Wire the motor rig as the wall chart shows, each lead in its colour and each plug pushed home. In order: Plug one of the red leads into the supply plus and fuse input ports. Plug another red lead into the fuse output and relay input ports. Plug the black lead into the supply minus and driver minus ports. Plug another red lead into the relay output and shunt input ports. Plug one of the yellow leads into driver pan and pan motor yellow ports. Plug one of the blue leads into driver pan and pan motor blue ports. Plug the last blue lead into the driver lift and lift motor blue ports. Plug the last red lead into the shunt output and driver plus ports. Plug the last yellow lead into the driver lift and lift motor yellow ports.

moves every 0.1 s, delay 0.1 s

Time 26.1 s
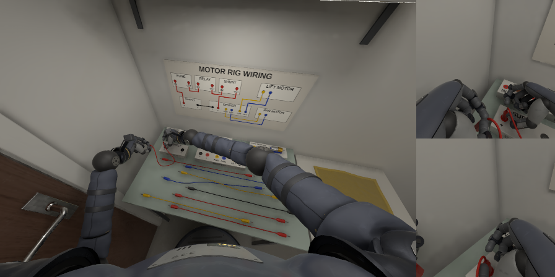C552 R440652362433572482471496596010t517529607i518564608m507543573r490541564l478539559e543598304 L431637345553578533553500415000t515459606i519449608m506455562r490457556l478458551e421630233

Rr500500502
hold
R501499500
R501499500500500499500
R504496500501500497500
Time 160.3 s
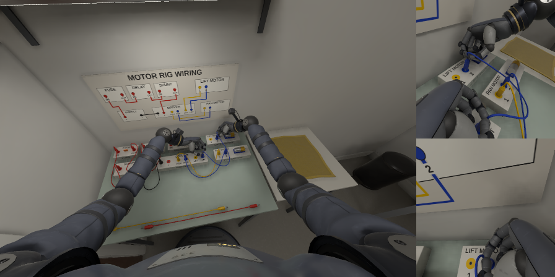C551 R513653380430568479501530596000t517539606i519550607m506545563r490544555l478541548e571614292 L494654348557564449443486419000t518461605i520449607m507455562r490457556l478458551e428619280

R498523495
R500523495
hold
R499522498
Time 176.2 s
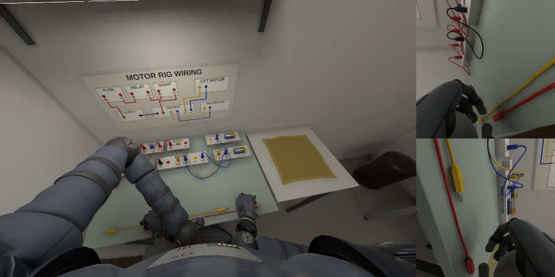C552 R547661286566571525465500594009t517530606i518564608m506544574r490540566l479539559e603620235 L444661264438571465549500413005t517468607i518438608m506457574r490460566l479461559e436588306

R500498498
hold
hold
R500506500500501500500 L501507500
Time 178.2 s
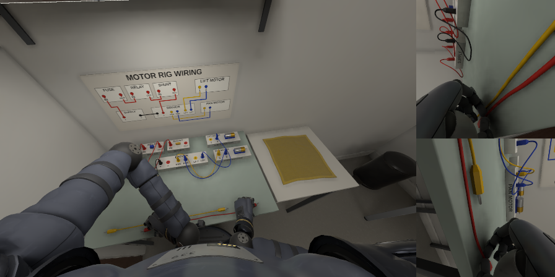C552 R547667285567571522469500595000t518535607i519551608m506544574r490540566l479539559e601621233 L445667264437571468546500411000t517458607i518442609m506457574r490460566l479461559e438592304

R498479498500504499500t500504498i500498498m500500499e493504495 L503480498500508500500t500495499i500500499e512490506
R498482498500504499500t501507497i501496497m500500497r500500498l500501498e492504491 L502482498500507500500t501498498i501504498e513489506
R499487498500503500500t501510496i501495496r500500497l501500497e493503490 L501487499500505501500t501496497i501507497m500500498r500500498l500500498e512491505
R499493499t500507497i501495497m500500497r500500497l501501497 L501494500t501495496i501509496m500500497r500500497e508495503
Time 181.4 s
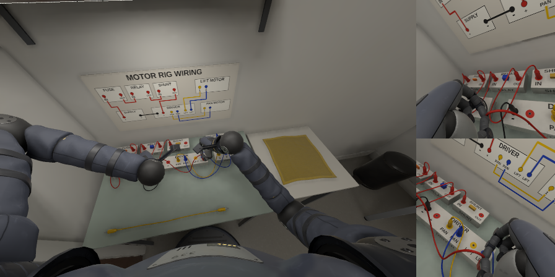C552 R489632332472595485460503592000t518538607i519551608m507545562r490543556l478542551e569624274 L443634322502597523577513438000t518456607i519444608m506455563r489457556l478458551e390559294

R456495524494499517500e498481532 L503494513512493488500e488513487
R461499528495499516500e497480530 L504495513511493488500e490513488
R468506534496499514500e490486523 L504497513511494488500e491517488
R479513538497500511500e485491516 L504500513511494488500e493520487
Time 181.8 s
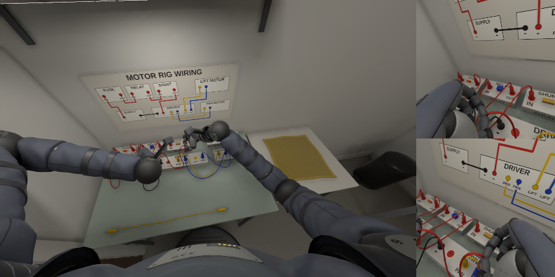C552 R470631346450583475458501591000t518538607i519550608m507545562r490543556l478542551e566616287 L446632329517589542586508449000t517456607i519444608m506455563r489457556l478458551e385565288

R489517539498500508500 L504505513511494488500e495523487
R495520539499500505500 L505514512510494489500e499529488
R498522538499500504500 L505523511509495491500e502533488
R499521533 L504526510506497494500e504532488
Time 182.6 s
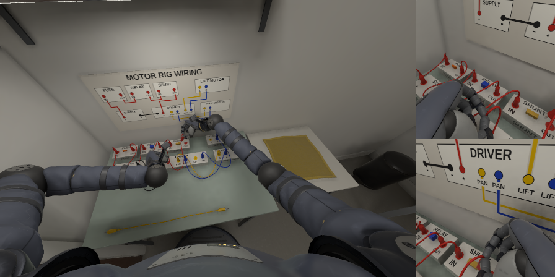C552 R467646369443577473457500590000t518538607i519550608m507545562r490543556l478542551e553609296 L448646338526578557591501458000t517456607i519444608m506455563r489457556l478458551e386586279

Rt501513492i502489492 L500502501500500499500
Rt501508495i502492495
R500500500
hold
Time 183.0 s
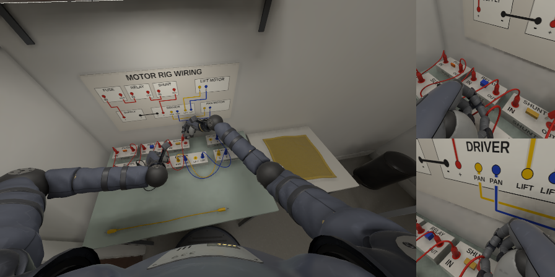C552 R467646369443577473458500591000t518538607i519550608m507545562r490543556l478542551e553609296 L448646338527578557591500458000t517456607i519444608m506455563r489457556l478458551e386587279

Rt501509495 L500500500
hold
hold
R500500500501500498500 L501500500500499500500
R500500500503500496500 L501500500500498499500e502506497
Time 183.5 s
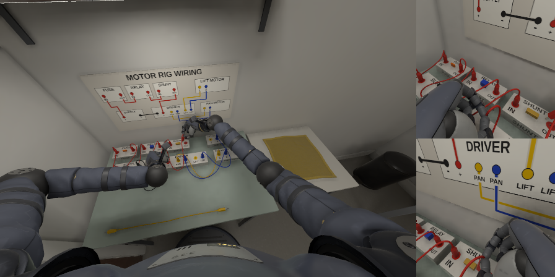C552 R467646369444578474458500591000t518538607i519550608m507545562r490543556l478542551e553609296 L448646338526578557591500459000t517456607i519444608m506455563r489457556l478458551e386587279

R500500500503500495500 L501500500500497499500e502509495
R501500500503500494500 L500500499500496499500e502510495
R500500500503500494500 L501500499499496498500e502509496
R500500500503500495500 L501500499499496497500
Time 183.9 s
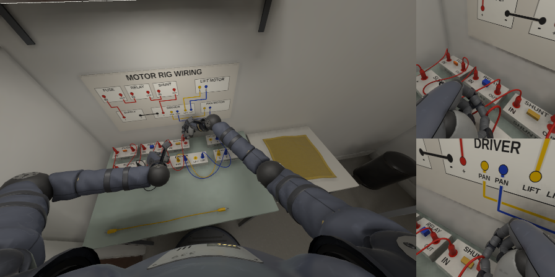C552 R467646369450584477458499591000t518538607i519550608m507545562r490543556l478542551e553608297 L448646338525578558593498463000t517456607i519444608m506455563r489457556l478458551e387591277

R500500500503500495500 L501500500500495498500e504508497
R500499500503500495500 L501500500500495498500
R500499500504500495500 L501500499500495498500e504510496
R500500500503500494500 L501500499500496498500
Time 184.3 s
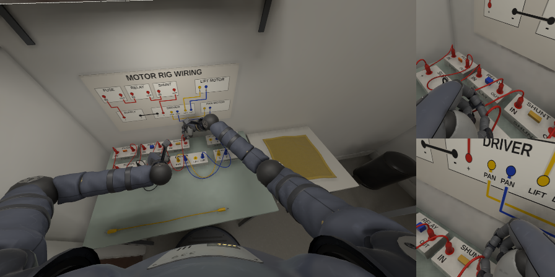C552 R467647370457588482458498591000t518538607i519550608m507545562r490543556l478542551e553608297 L449647338523577560595494470000t517456607i519444608m506455563r489457556l478458551e389594276

R500501500503500494500 L501501499499496498500e504510495
R500500500503500495500 L501500500499496498500
R500501499503499495500 L501501500500497499500e503509495
R500500499503500496500 L500500500500498499500e502507495
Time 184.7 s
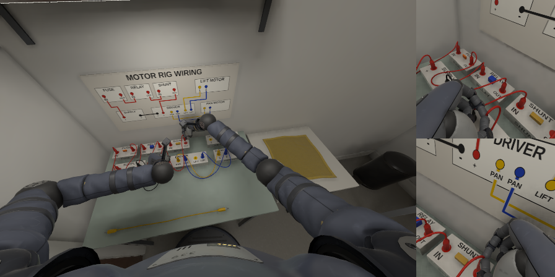C552 R468647370464592486457497590000t518538607i519550608m507545562r490543556l478542551e553607298 L449647338522577560597491475000t517456607i519444608m506455563r489457556l478458551e391598274

Le501504496
R500500500500500499500
hold
hold
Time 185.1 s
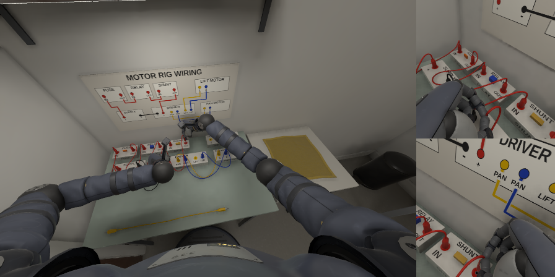C552 R468647370466593487457497590000t518538607i519550608m507545562r490543556l478542551e552607298 L449647338522577560597491476000t517456607i519444608m506455563r489457556l478458551e391599273

hold
R501502498 L502502501
R501503496 L503505501e505508497
R500504497 L502507500e504510494
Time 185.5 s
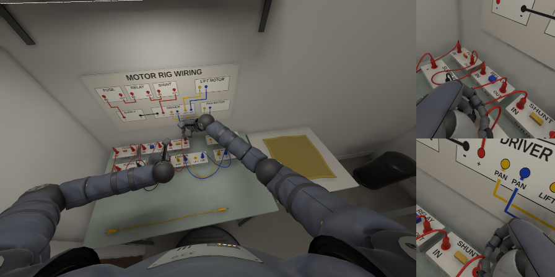C552 R468648369466593487457497590000t518538607i519550608m507545562r490543556l478542551e553607297 L449648338522577560597491476000t517456607i519444608m506455563r489457556l478458551e392600272

R500504499 L500506499e502508493
R499504501 L499504500501500499500e501506493
R500504502 L499503499e500506492
R500503501 L499503499500500498500e500505492
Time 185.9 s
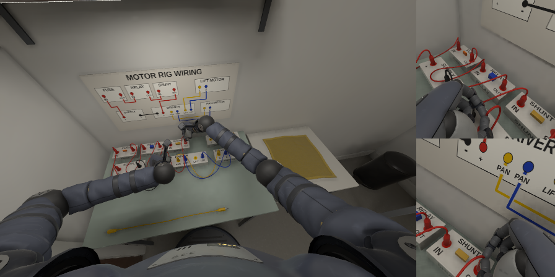C552 R468650369466593487457497590000t518538607i519550608m507545562r490543556l478542551e552607298 L449650338523576560597490476000t517456607i519444608m506455563r489457556l478458551e392603269

R501503501500500501500 L499504499500500498500e499505491
R501503500500500502500 L499502500501500498500e500505492
R501503500 L499502499e500505492
L499501500500500499500
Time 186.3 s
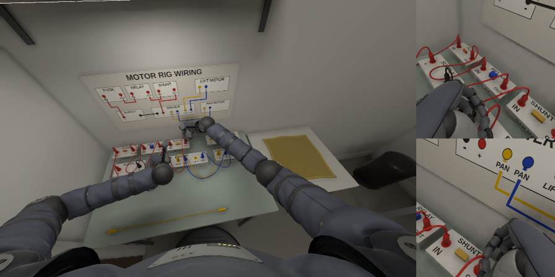C552 R468651370464592487457497590000t518538607i519550608m507545562r490543556l478542551e552608297 L449651338525575561596488476000t517456607i519444608m506455563r489457556l478458551e392606266

L500501500
hold
Rt501510494
R500502500t501512493i502489493 L500502500
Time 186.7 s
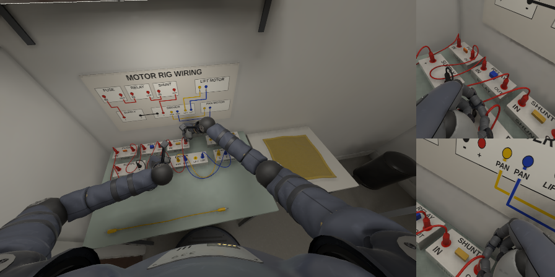C552 R468651370464592487457497590000t518538607i519551608m507545562r490543556l478542551e552608297 L449651338525575561596487476000t517456607i519444608m506455563r489457556l478458551e392606266

R500506500t502514492i503488492 L500506501
R500511500t502515491i503487491 L500512501e504508494
R501514500499500500500t502516490i503486490 L501515500e505511491
R500515500t502517489i503485489 L500516500e505510491
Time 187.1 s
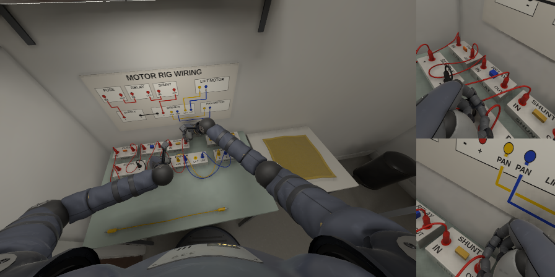C552 R468652370464592487457496590000t518538606i519550607m507545562r490543556l478542551e552608297 L449653339525575562596487476000t518456606i519444608m506455563r489457556l478458551e393608264

R501518501t502517490 L499519500i503515491e505509492
R501521501 L499520501e505509492
R501520500
Lt502484491
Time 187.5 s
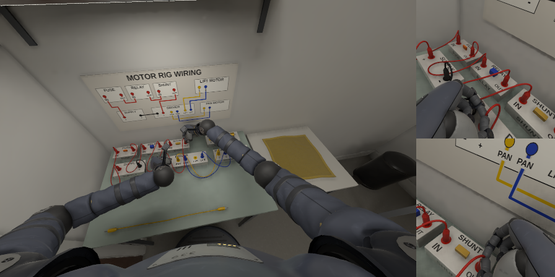C551 R467654371463592487457495590000t518538605i520551607m507545562r490543556l478542551e550609298 L448654340525574563596488476000t518457605i519445607m506455563r489457556l478458551e393610263

L499517500
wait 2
Le507512487
Ri503485491 L500517501e514521476
Le518525471
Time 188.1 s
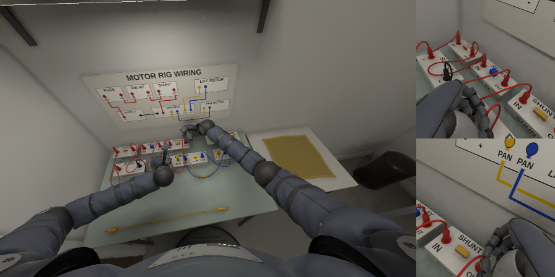C551 R467654371463592487457495590000t518538605i520551607m507545562r490543556l478542551e550609298 L448654340525574563596488476000t518457605i519445607m506455563r489457556l478458551e396614259

Le521524470
Le523523469
Le526522469
Le530521470
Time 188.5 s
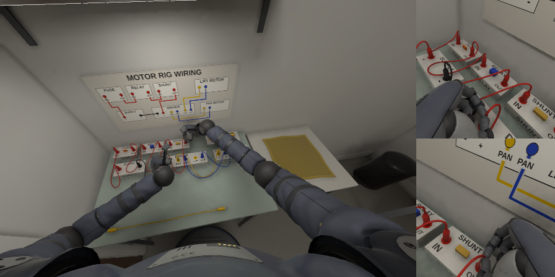C551 R467654371463592487457495590000t518538606i519551607m507545562r490543556l478542551e550609298 L448654340525574562596488476000t518457605i519445607m506455563r489457556l478458551e405623247

Le533520470
Le535518471
L499517500e528512478
Le514505488
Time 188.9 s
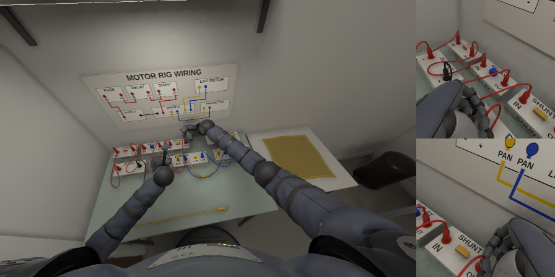C551 R467654371463592487457495590000t518538606i519551607m507545562r490543556l478542551e550609298 L448654340525574563596488476000t518457605i519445607m506455563r489457556l478458551e418630237

hold
hold
R501510500 L499511500
R501504500 L499505500
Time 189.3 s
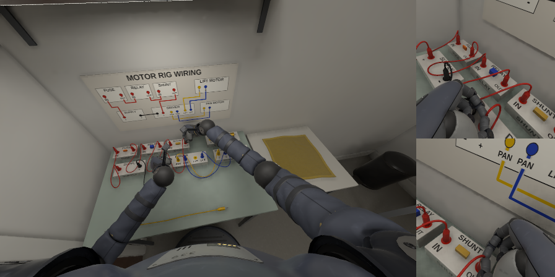C552 R467654371463592487457495590000t518538606i519551607m507545562r490543556l478542551e550609298 L448654340525574563596488476000t518457606i519445607m506455563r489457556l478458551e419630237

R500500500 L499501501
R500497500 L499498500i503514491
R501496500t501511493i502492493m500500502r500499502l501500501 L500498500t502490493i502509494m500501502r500500502l500501501
Rt500500497i500504498m500498507r500499504l501499503 L500498500t500504499i500499498m500502507r500501503l501501503
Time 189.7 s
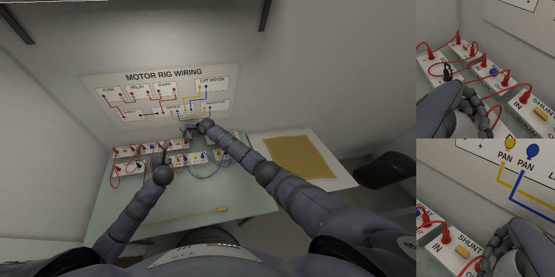C552 R468653369464592486457497590000t518538607i519551608m507545563r490543556l478542551e552608296 L449653338525575561596487476000t517457607i519444608m506455563r489458556l478458551e420630235

Rt500493501i499512500m500499507r500497507l501497506 Lt500512501i499492500m500500508r501502508l501503506
Rt500491500i498513500m499499509r500498508l501498507 Lt500514502i499491500m500499507r500501505l501502507
Rt500491501r500499505 Lt500512502i499492501m500500506
Rt500496499i499503500r500500502 Lt500505499i499497500m500501506r500500502
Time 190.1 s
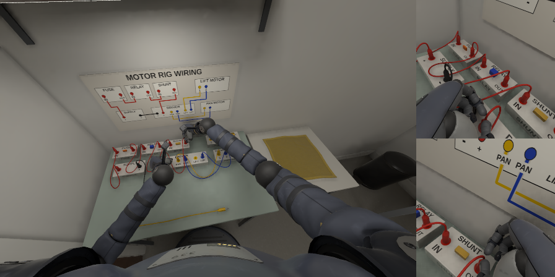C552 R468653369464592486457497590007t517531607i518563607m506543573r490540565l479539558e552608297 L449653338525575561596487476009t517470608i518436608m506456572r490459563l479461558e420630236

Rt500499500i500502501r500500501l500500501 L499501500t500500499m500500505r500500502l500500501
Rt500501500m500500501r500500501l500500501 Lt500499499r500500502
R500500501 Li500501500m500499502r500500502
L499500499
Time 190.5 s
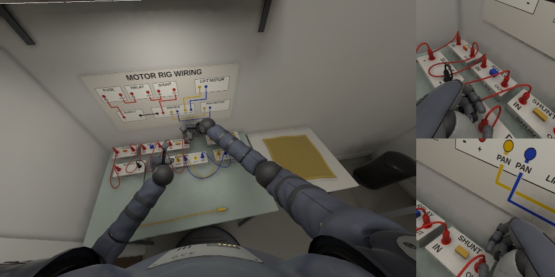C552 R468653369464592486457497590008t517530607i518564608m506543574r490540566l479539560e552608297 L449653338525575561596487476009t517471607i517435608m506457576r490459565l478461559e420630235

R500499501 Lm500499501r500501501
Ri499501500 L499499499m500499500
R503496502501500498500 L498496497497500501500
R506492503502500495500i499502500 L497491494494500502500m500499499
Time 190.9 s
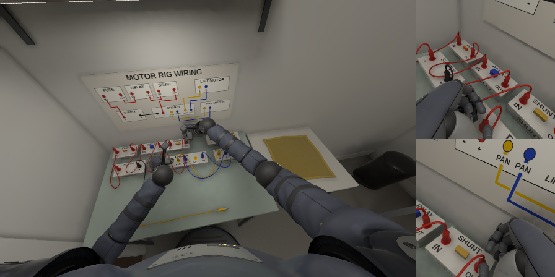C552 R469652370466593487457497590008t517530607i518563608m506543574r490540566l479539560e553608297 L448651337524577559596488476009t517471607i518436608m506456576r490460566l478461559e420630236

R508489504503500493500 L496487491492500503500
R509486504503500492500 L496486490491501505500m500500499
R510482504503500491500 L495484491490502506500
R510478501503501491500i499502500 L493481491490503506500m500501499e494497516
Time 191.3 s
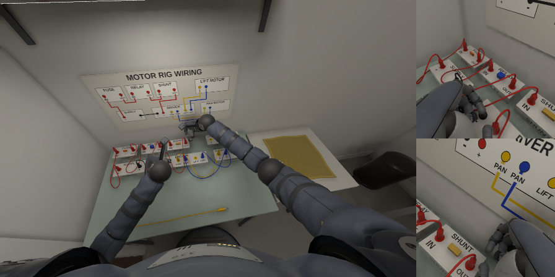C552 R473647371476597491456498590008t517530607i518563608m506543574r490540566l479539560e554606299 L446646333520585549597491476009t517471607i518436608m506456575r490460566l478461559e419630239

R511471494503501492500 L490477491489505508500e489494519
R513468485502500494500 L489475490488507509500e487493520
R515476472502500495500i500499500 L488480488487509510500
R517488461501501495500 L488486486487510511500e490494511
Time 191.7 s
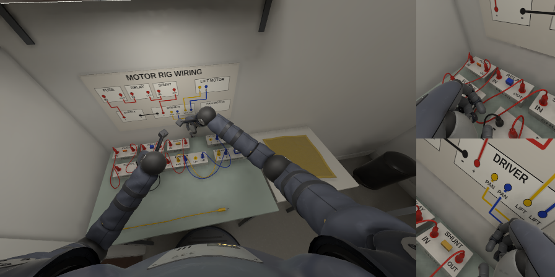C552 R480634362486599496457498590009t517530607i517565608m506543574r490540566l479539560e561605299 L440636327511595530594499466009t517471607i518436608m506457574r490460566l478461559e414627247

R517498455501501496500 L489491485488510511500e512505496
R517502455501501496500 L489495485488509511500e533514485
R517503454501500496500 L489500483487509511500e535514483
R517503455501500496500 L489501483487509511500e526509485
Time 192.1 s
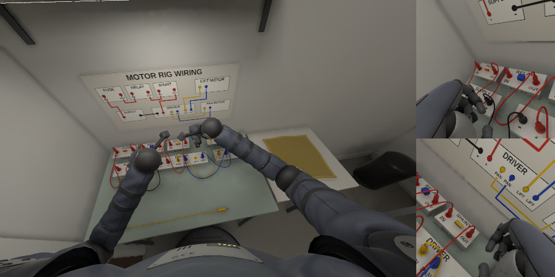C552 R486634346491600498458498591008t517530607i517565608m506543574r490540566l479539560e571612292 L436634320501599513589505454009t517471607i518436608m506457574r490460566l478461559e423630243

R516505455501501494500 L488502483488509511500e518506486
R516507455502501493500 L488502483488509511500e512504487
R515509455503501490500 L488503483488509511500e508503488
R515511456504501487500 L489503483488509511500e504501487
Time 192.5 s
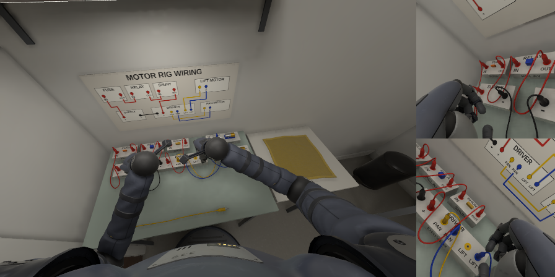C552 R494637325503600503460498591008t517530607i517565608m506543574r490540566l479539560e577616284 L429635311483598494579510440009t517471607i518436608m506457574r490460566l478461559e429632237

R514512458505501486500 L489504481487510511500e499500486
R513513462505501485500 L488505479487510511500e495499483
R512514464505501484500 L487507476488509511500e498499476
R511514466505502484500 L486509473488509511500e503499468
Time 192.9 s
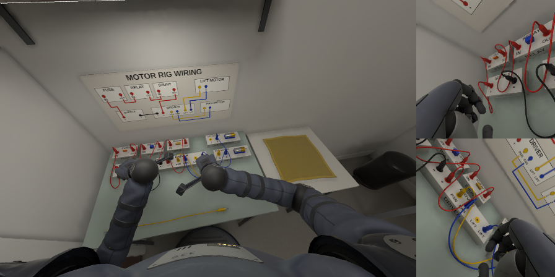C552 R500642311522597510461499592008t517530607i517565608m506543574r490540566l479539560e577619280 L424637302468593481569509429009t517471607i518436608m506457574r490460566l478461559e428632229

R510514466506502484500 L485513466488508510500e503496457
R510514467506501484500 L484516460489508510500e503492448
R510514469505501485500e487523461 L483518458491506508500e497487445
R510513471505501486500e488530437 L485520459493505506500e500482445
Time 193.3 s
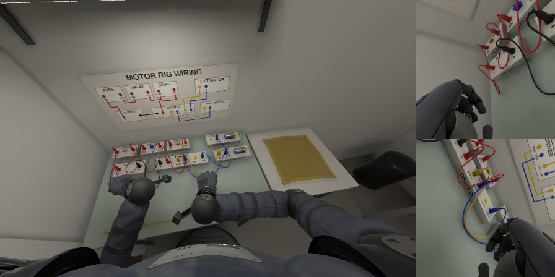C552 R506649296545587518463500593008t517530607i517564608m506543574r490540566l479539560e572625272 L416644284452583470559505419009t517471607i518436608m506457574r490460566l478461559e429629208

R511514470505502486500e490524436 L485521458493504506500e498477445
R511514470506501485500e492515446 L485522456493504506500
R509516474505501486500e495509457 L486523461494504506500
R506519481504501489500e497505467 L488524468494504506500
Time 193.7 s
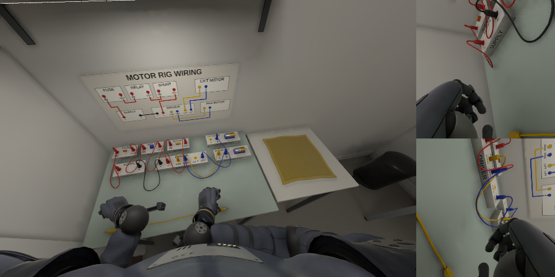C552 R510654286560576523464500593008t517530607i517564608m506543574r490540566l479539560e568632249 L410652268444576467554503416009t517471607i518436608m506457574r490460566l478461559e425618187

R503519489503501493500e498503473 L493523480495503505500
R502517496502500496500e498502478 L498520492496502503500
R501511499e499501486 L501513499
R500505500500500499500e499500494 L501506501499501501500
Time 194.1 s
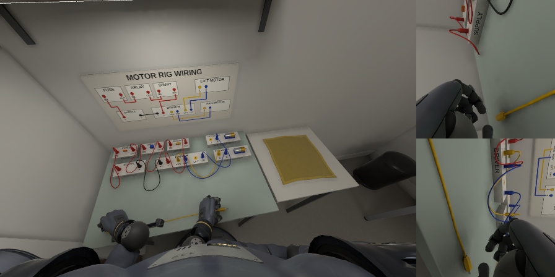C552 R512660282566571525465500594008t517530607i517564608m506543574r490540566l479539560e568633239 L408661263439571464551500414009t517471607i518436608m506457574r490460566l478461559e423614183

hold
L500500500500500500500
R500500500
R500505501e500501494 L501504501
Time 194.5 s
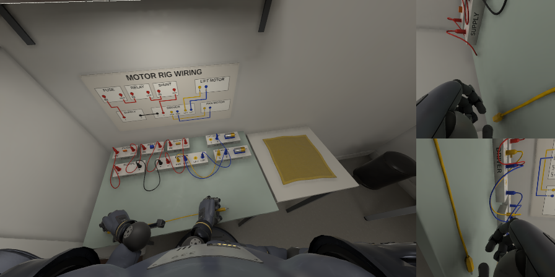C552 R512661283566571525465500594008t517530607i517564608m506543574r490540566l479539560e567633239 L408661263439571464551500414009t517471607i518436608m506457574r490460566l478461559e423615184

R500511501500501500500e498501486 L501511501
R500514500500502500500e496500481 L502515500500501500500
R500515500t500501500i500498500e496499480 L501515500t500498500i500502500
R501514500500501500500t500505500i501495500e498499486 L501514500t500495500i500505500
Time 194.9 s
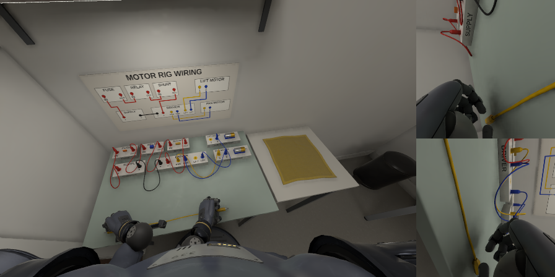C552 R512666283567571523467500594008t517530607i518564608m506543574r490540566l479539560e566633232 L409666263438570465550500413008t517470607i518436608m506457574r490460566l478461559e424615184

R501512500i501495500 L501512500
R500508500i501494500 L500507501i501505500
Ri500495500 Lt501498500i501505500
Ri500495500
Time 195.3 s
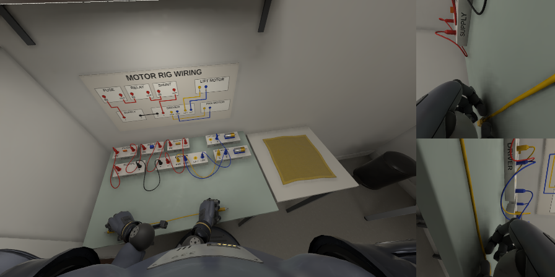C552 R511669283567571523468500595001t517535607i518559608m506543574r490540566l479539560e565633230 L408669264438570465550501413001t517466607i518441608m506457574r490460566l478461559e424616185

Rt500501500i500495500 L501504499t501498500i501505500
Rt500502500i501494500 Lt500497500i500505500
Rt500503500
Ri501495500 Lt501497500i501505500
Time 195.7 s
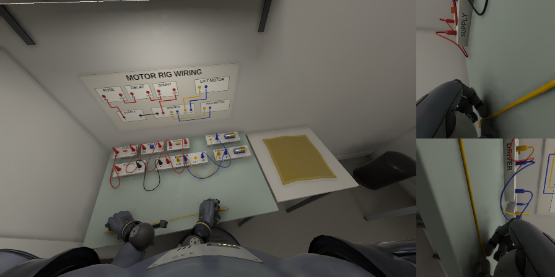C552 R511669283567571523468499595000t517537607i519555608m506543574r490540566l479539560e565633230 L408669264438571465550501413000t517463606i519444608m506457574r490460566l478461559e424616185

Rt500503499i500495499 Li501505500
R500499498499500500500t500504500i500495499 L502501497499502499500t501497500
R500494497499502500500t500499500i501495499 L503495496499504499500t500496500i501505499
R499486497500503500500i501495499e493500493 L503487496499506500500t500495500i501505499
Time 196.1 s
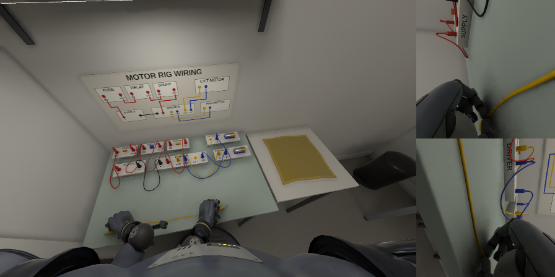C552 R511667282567571521469500595000t517537607i519552609m506543574r490540566l479539560e565633230 L409667263438571467547500412000t518461608i519447609m506457574r490460566l478461559e423615184

R498480498500504500500i501495498e488499487 L502481498499508501500i501506498
R498481498500504500500t500504498i500498498e487499485 L502482498500508500500t500497497i500504497
R499485498500503499500t501508497i501496497m500500497r500500497l500500498e489499487 L502485499500506500500t500494495i500507495m500500498r500499498l501499498
R500492499t501510496i501495496l501500497e494499492 L502491499t500492494i501509494m500500497r500500497
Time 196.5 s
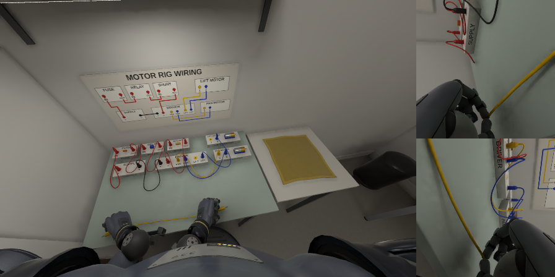C552 R511660281568571518474500596000t518538607i519551608m506543574r490540565l479539559e560633224 L410660263435571473538500408000t518461607i519447609m506457574r490460566l479461559e419610181

R500497500m500500497r500500497 L501497500500501500500m500500497r500500497l501499497
Ri501494496m500500497r500500497l501501497 Lm500500497r500500497
Rm500500497r500500497 Lm500500497r500500497l500500498
Rt500506497i501495497m500500497l500500498 Lm500500497r500500497l500500498
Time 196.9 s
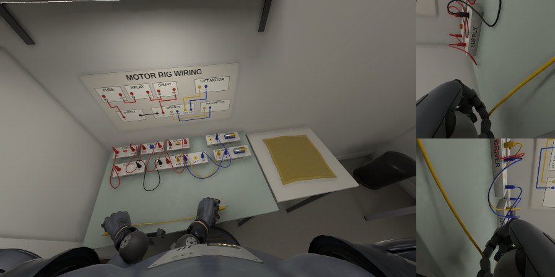C552 R511659281568571518474500597000t518539607i520552608m506543569r490540561l479540555e560633223 L410660262434571474537500407000t518461607i519448609m507457570r490460562l479460556e418610180

Rt500504498i500497498m500500497r500500497l500500498 Lm500500497r500500497l500500498
R500500500m500500497r500501498 Lm500500497l500499498
Rm500501498l500501499 Lm500500497r500499497l500499498
Rm500501500 Lm500500497l500499498
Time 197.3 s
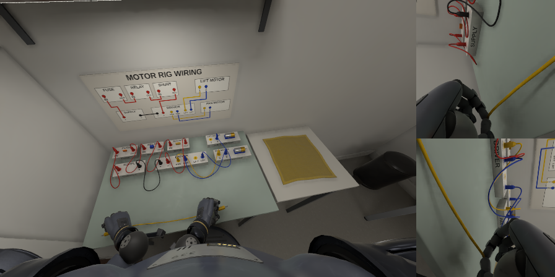C552 R511659281568571518474500597000t518539607i519552608m506544566r490541559l479540553e560633223 L410660262434571474537500407000t518461607i519448609m507456566r490460559l478459553e418610180

R500499501500500501500t500505497i501495497 L501499502t501489494i502510493m500499498
R500496505499500503500t501508496i502493496m500500499r500501499 L503495509500501498500t502484491i503514490r500499499
R500493509498500506500t501508495m500500498l500501499 L506491518500502495500t502483489i503516488m500499499
R501489514497499509500r500501498l500501498 L510487529500503493500r500499499
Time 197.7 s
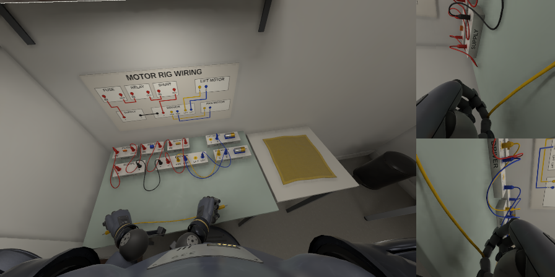C552 R511657284564575517474501596000t519539607i522552608m506544565r490542558l478541553e560633224 L412657268437574475535499407000t518460607i519448609m507455564r490458557l478459552e419612183

R501486518496498511500t500508495i499493495m500501498 L513483537500504491500r500499499l500499499
R501483522495498513500r499501498 L515481543500504489500e504526539
R501482524495499514500t500509495i499492495 L515480546500504488500m500500499e505527546
R501482524495499515500 L515479546500505488500r499499499e507525550
